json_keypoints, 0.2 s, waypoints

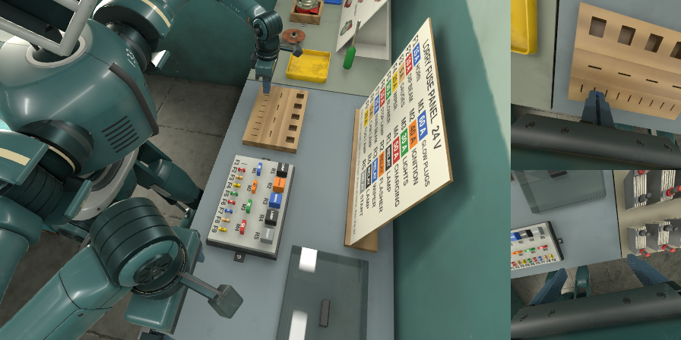R 342 -317 251, 0 0 -100, 0 -100 0, 110. L 336 366 55, 0 0 -100, -2 -100 0, 4. Base. Camera 472 -401 726, -13 55 -82, 98 21 -2
{"right": {"points": [341.5, -317.5, 370.8, 342.1, -252.5, 250.8, 342.2, -382.5, 250.8]}, "left": {"points": [335.5, 366.7, 174.6, 335.5, 354.2, 54.7, 335.9, 378.0, 54.6]}, "base": [0.0, 0.0, 0.000]}

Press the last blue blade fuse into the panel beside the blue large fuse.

{"right": {"points": [341.7, -317.4, 370.5, 342.2, -252.4, 250.5, 342.3, -382.4, 250.5]}, "left": {"points": [334.4, 330.2, 190.0, 334.2, 319.6, 70.0, 334.6, 339.6, 69.9]}, "base": [0.2, -0.1, 0.000]}
